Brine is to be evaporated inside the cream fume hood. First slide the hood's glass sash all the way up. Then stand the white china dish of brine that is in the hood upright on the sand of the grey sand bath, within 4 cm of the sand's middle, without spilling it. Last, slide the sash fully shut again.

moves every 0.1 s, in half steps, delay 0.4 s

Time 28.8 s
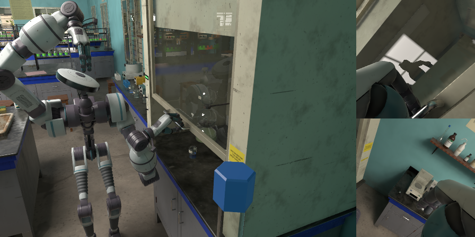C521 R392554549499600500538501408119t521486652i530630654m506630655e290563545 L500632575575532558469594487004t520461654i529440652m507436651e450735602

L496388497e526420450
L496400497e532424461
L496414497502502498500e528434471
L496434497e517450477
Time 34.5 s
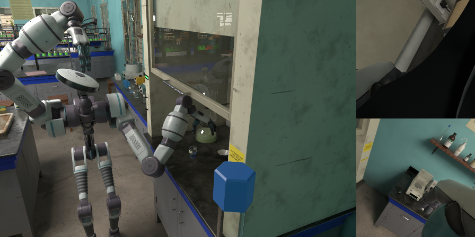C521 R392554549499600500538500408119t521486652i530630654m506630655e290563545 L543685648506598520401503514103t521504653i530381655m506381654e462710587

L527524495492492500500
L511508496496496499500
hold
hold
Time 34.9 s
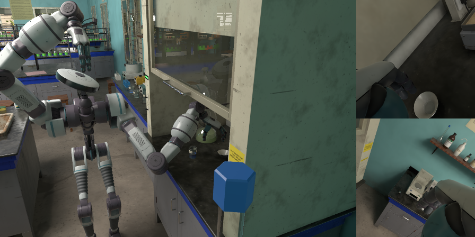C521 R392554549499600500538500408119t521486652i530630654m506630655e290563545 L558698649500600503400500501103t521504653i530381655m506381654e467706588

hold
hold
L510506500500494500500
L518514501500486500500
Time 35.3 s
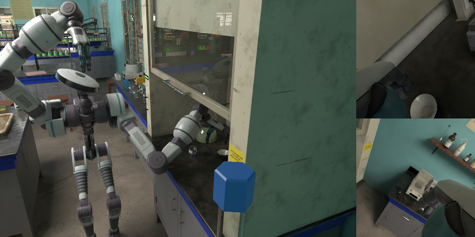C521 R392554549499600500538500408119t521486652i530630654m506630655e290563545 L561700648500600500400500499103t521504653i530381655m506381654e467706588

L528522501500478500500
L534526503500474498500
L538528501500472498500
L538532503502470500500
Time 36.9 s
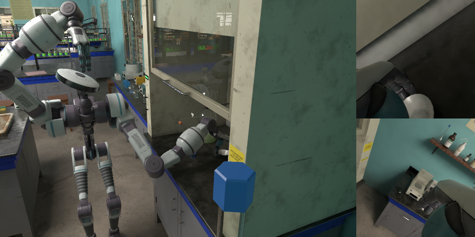C521 R392554549499600500538500408119t521486652i530630654m506630655e290563545 L574722649500600500407500463084t521493653i530389655m506390654e461713589

Lt500499500i500501500m500499500
Lt500497500
Lt500495500m500499500
Li500503500m500501500
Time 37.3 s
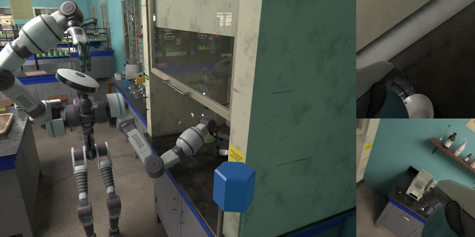C521 R392554549499600500538500408119t521486652i530630654m506630655e290563545 L574722649500600500407500463071t521489653i530395655m506400654e461713589

hold
hold
L500488500m500501500
L500476500
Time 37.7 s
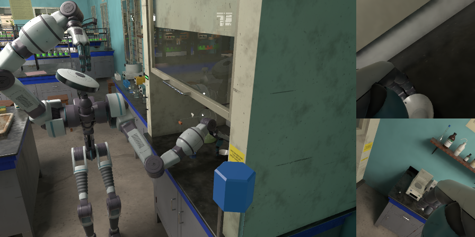C521 R392554549499600500538500408119t521486652i530630654m506630655e290563545 L574722649500600500407500463069t521487653i530396655m506399654e461713589

L500460500
L500452500
L500438500
L500430498
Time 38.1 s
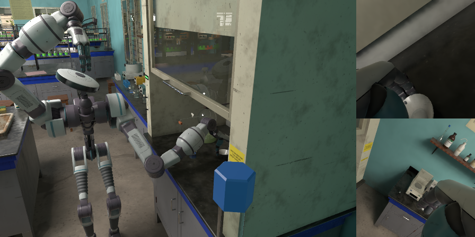C521 R392554549499600500538500408119t521486652i530630654m506630655e290563545 L574719649500600500407500463069t521487653i530396655m506399654e462712589

L501424496
L501426494
L501432494
L501442494
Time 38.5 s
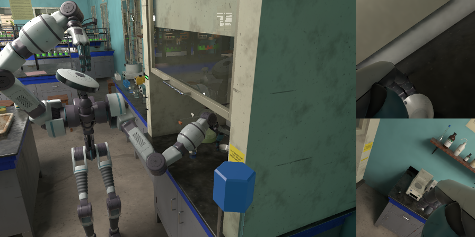C521 R392554549499600500538500408119t521486652i530630654m506630655e290563545 L574708649500600500407500463069t521487653i530396655m506399654e466707588

L501454494e513468494
L501466494e509474494
L501480496
hold
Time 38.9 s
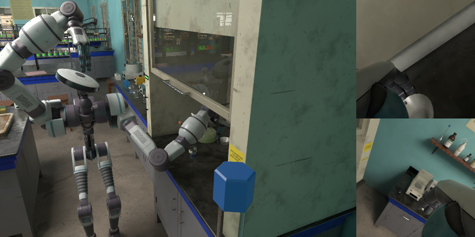C521 R392554549499600500538500408119t521486652i530630654m506630655e290563545 L575694648500600500407500463069t521487653i530396655m506399654e471699587

hold
L500500500
L500500498
L501496486500502500500
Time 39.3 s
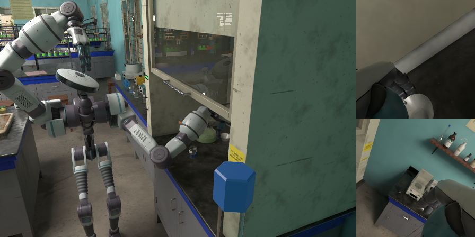C521 R392554549499600500538500408119t521486652i530630654m506630655e290563545 L575690647500600500407500463069t521487653i530396655m506399654e472696586

L504492470
L505488454502502500500
L507488444502504500500
L509490432500506500500
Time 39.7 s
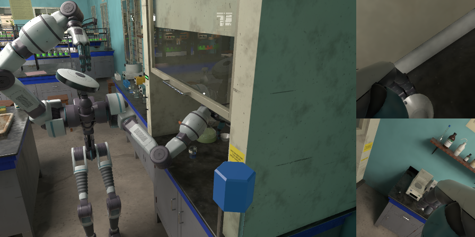C521 R392554549499600500538500408119t521486652i530630654m506630655e290563545 L575689647500600499407500463069t521487653i530396655m506399654e472696586

L511492423
L511496411500506500500t501496500
L511498402500508500500
L512500398498508500500
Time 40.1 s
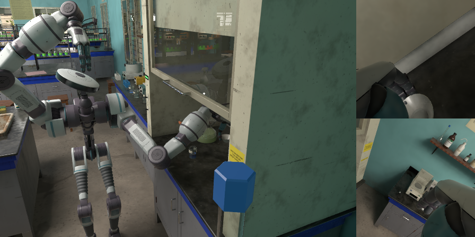C521 R392554549499600500538500408119t521486652i530630654m506630655e290563545 L576687636500600500406500466069t521487653i530396655m506399654e469694583

L512500398498506500500
L513498401500506500500e476484477
L511500400500506500500e478482477
L511500400498508498500e481484480
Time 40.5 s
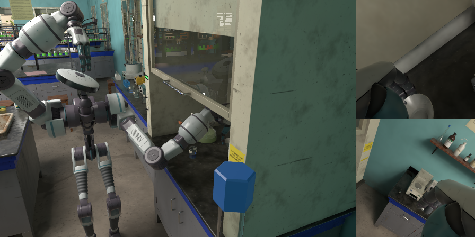C521 R392554549499600500538500408119t521486652i530630654m506630655e290563545 L579687616500600500405500470069t522487653i530396655m506399654e464693578

L511502400498508498500
L514500399498506500500
L513500401500506500500
L512498407500506498500
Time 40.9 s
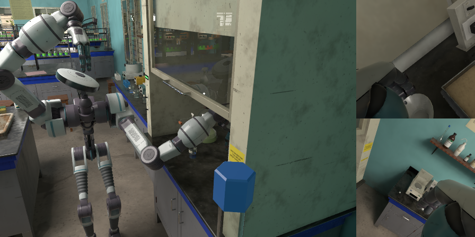C521 R392554549499600500538500408119t521486652i530630654m506630655e290563545 L582687594500600500403500475069t522487653i530396655m506399654e460690574

L511500414498506498500
L509500424498506500500
L508504436498506500500
L508514449
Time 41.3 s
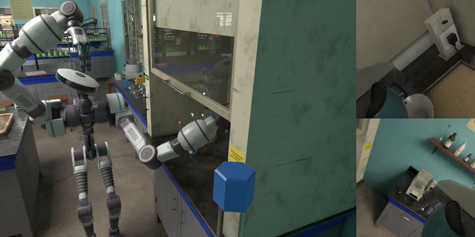C521 R392554549499600500538500408119t521486652i530630654m506630655e290563545 L584687576500600501402500479069t522487653i530396655m506399654e459686572

L505526462
L503534474498502500500e491508496
L501536484
L500530492
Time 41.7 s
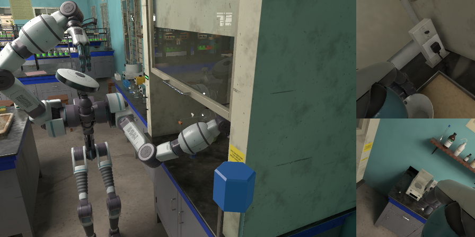C521 R392554549499600500538500408119t521486652i530630654m506630655e290563545 L586688562500600500402500482069t522487653i530396655m506399654e459683571

L498522498t500497500
L500512502t500499500i500501500
Lt500501500i500499500m500499500
hold
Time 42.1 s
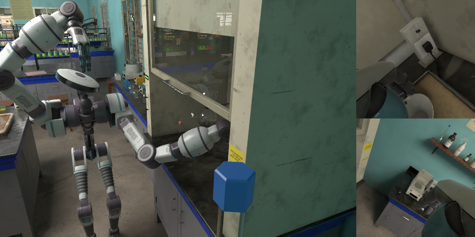C521 R392554549499600500538500408119t521486652i530630654m506630655e290563545 L587695558500600500402500483069t522487653i530396655m506399654e457686571

Lt500502500i500498500m500498500
Lt500502500i500498500m500498500
Lt500504500i500496500m500495500
L500500500t500507500i500493500m500491500
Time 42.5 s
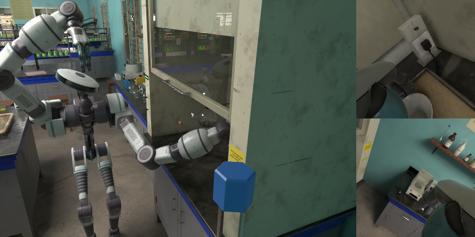C521 R392554549499600500538500408119t521486652i530630654m506630655e290563545 L587696558500600499402500483070t522487653i530395655m506399654e457687571

Lt500510500i500491500m500489500
Lt500511500i500490500m500489500
hold
Li500498500
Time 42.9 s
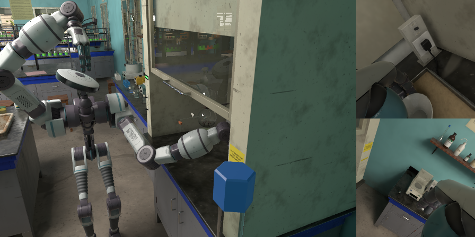C521 R392554549499600500538500408119t521486652i530630654m506630655e290563545 L587696558500600499402500483079t522491654i530391655m506393654e457687571

L500490500
L500474500
L498458500504500499500
L496450499511502498500
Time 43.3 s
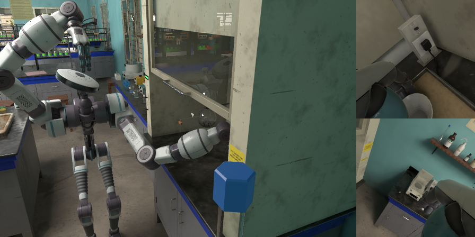C521 R392554549499600500538500408119t521486652i530630654m506630655e290563545 L587696558500600499402500483100t522502654i530381655m506382654e457687571

L485448501519502496500t500498500i500502500m500504500
L475448505528502491500t500494500i500506500m500507500
L460448508533504488500t500491500i500508500m500510500
L447446510537504489500t500490500i500510500m500510500
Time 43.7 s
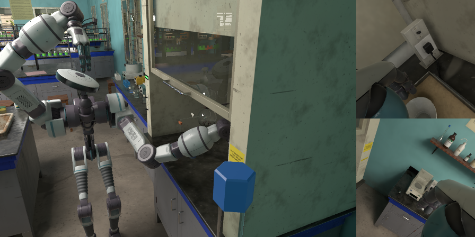C521 R392554549499600500538500408119t521486652i530630654m506630655e290563545 L586688559501600504401502483100t522502654i530382655m506382654e458684570

L437444512537502489500t500490500i500510500m500511500e472538499
L428440512537502487500t500490500i500510500m500511500e490562520
L418442511537502487500t500491500i500510500m500511500e496572530
L413442509536502485500t500491500i500511500m500510500
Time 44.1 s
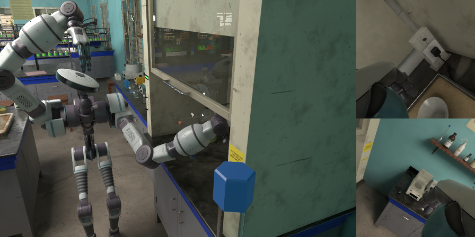C521 R392554549499600500538501408119t521486652i530630654m506630655e291563545 L579678561508597524402512487081t522494654i530391655m506393654e454687569

L409440507532500484500t500491500i500511500m500505500
L405436504530498483500t500491500i500506500m500505500
L404436502526498483500t500497500i500505500m500504500
L406438502524498482500t500499499i500504499e484534511
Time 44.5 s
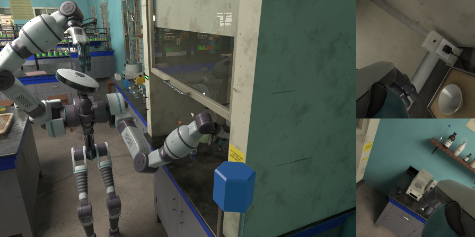C521 R392554549499600500538501408119t521486652i530630654m506630655e290563545 L564665564519586547403525493056t522482654i530404655m506407654e451699573

L407440498520498481500t500499500i500502500m500501500e500534520
L407440496518498483500t499500500e499526516
L406438492514498480500t500496500i500502500m500501500
L406436490510498480500t500498500i499500500
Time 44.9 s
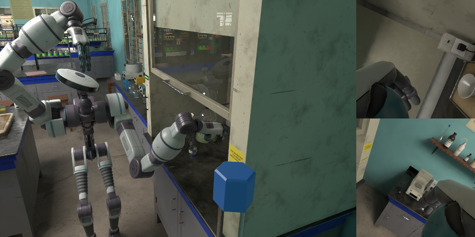C521 R391554549499600500538501408119t521486652i530630654m506630655e291563545 L545651565530573561408539499042t522475653i530413655m506412654e444707573

L407434488507498477500t500497500i500499500
L409432488503498476500i500499500
L411430487501498476500
L412428489499498473500
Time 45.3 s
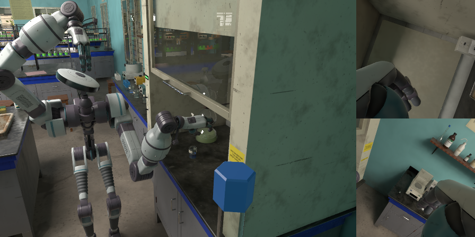C521 R392554549499600500538501408119t521486652i530630654m506630655e290563545 L524637564541561568415553503039t522472653i530414655m506413654e442711575

L416424490496498471500
L418420490492500468500e508482491
L426418494488500465500e544472503
L439420500487500465500e552470506
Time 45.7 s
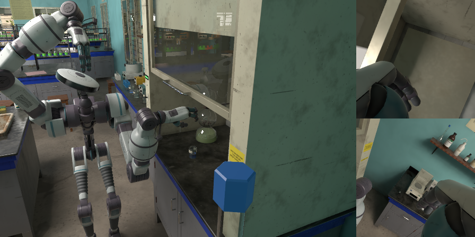C521 R392554549499600500538501408119t521486652i530630654m506630655e290563545 L508624562550554568425566503038t521471653i530413655m506413654e437711572

L453420509487500465500e540468502
L465422513487500465500e538470503
L474430517488502467500e560466514
L488442522489502471500e569468522
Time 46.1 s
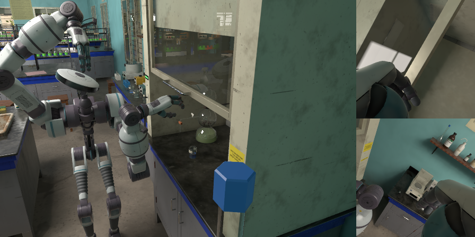C521 R392554549499600500538500408119t521486652i530630654m506630655e290563545 L492605560564544563445584497038t521471653i530413655m506413654e443706572

L498456522492500478500e551476518
L502464519495500485500e530484512
L502478513496500489500
L499490506
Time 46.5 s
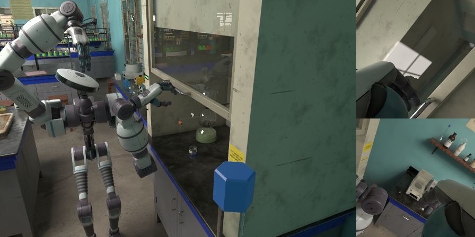C521 R391554549499600500538501408119t521486652i530630654m506630655e290563545 L487593563572535559463592490038t521471653i530413655m506413654e453700574

hold
hold
hold
L516506513497504506500
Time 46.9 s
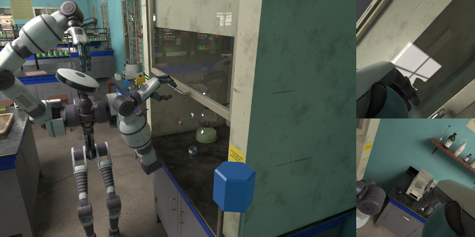C521 R392554549499600500538500408119t521486652i530630654m506630655e290563545 L488587566575531558470595487038t521471653i530413655m506413654e457697576

L532512527492508509500t500498500i500502500m500502500
L546516537489512512500t500497500m500501500
L548516538489512512500t501490498i500506499m500503499
L541514532491510513500t500498500i500503500m500503500
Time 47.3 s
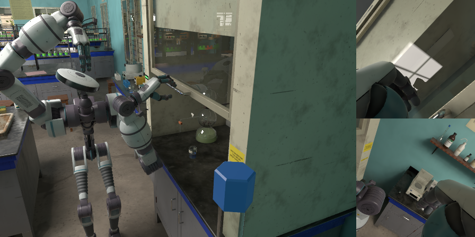C521 R392554549499600500538500408119t521486652i530630654m506630655e290563545 L489588566575532558469594487038t521471653i530413655m506413654e457698576

L528510524492506509500t499497500i500505500m500504500e506500503
L514506511t499499501m500504501
L506502503500502502500t500497500i500505500m500505500
L500500500t500496500i500505500m500505500
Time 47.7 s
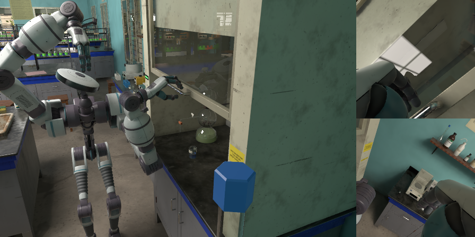C521 R392554549499600500538500408119t521486652i530630654m506630655e290563545 L498592573576543549460590483027t522465652i530418654m506416654e457699577

Lt500496500i500505500m500505500
Lt500496500i500505500m500505500
Lt500496500i500505500m500505500
Lt500496500i500505500m500505500
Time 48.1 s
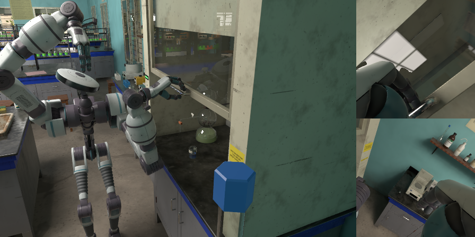C521 R392554549499600500538500408119t521486652i530630654m506630655e290563545 L500592575576545547458589483020t522463653i530423655m506422654e458699577

Lt500496500i500506500m500505500
Lt500496500i500506500m500505500
L500508500t500496499i500503499m500502499
L500522500t502482494i499512495m501506497
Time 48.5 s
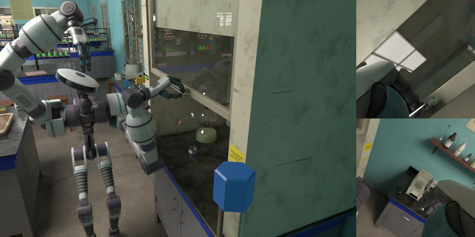C521 R392554549499600500538500408119t521486652i530630654m506630655e290563545 L500592575576545547458589483009t522458653i530429655m506428655e458699577

L500542500t503470487i499521490m501511494
L500562498t504470485i499527487m501514492
L499586496500500500500i499527488m500512494e494572542
L497608495e491588555
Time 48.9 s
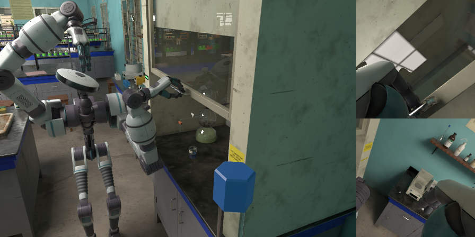C521 R392554549499600500538500408119t521486652i530630654m506630655e290563545 L500594575576545547458589483000t522447651i530430655m506430655e458700578

L497618495t503478489i499526488e488594563
L497624495e481596568
L497624495e478592571
L497626495e475588575
